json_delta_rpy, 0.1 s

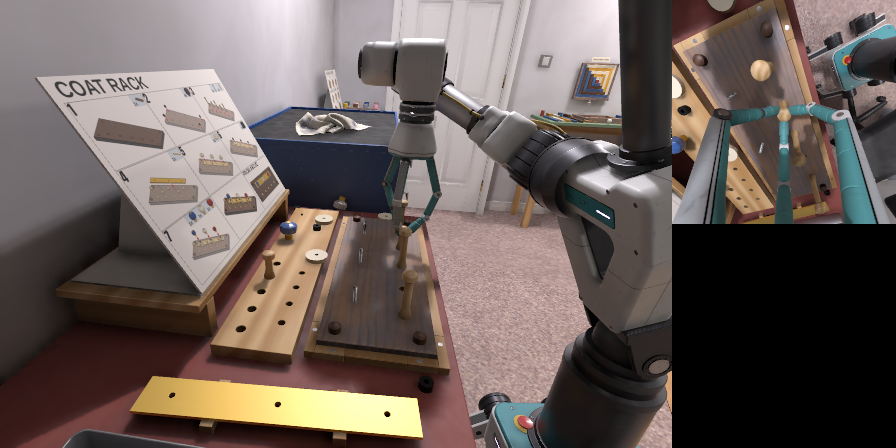R 417 -120 67, 0 1 -100, -54 84 1, 15, tips 0 -13 198, 12 7 198, -12 7 199. Base. Camera 551 505 362, 0 -91 -42, -100 -1 3

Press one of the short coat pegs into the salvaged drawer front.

{"arm": {"position": {"x": 0.2, "y": -0.1, "z": 1.4}, "grip": 0.14, "thumb": {"thumb_x": 0.0, "thumb_y": -2.9, "thumb_z": 1.4}, "index": {"index_x": 4.3, "index_y": 1.7, "index_z": 3.0}, "middle": {"middle_x": -4.8, "middle_y": 2.9, "middle_z": 3.1}}}
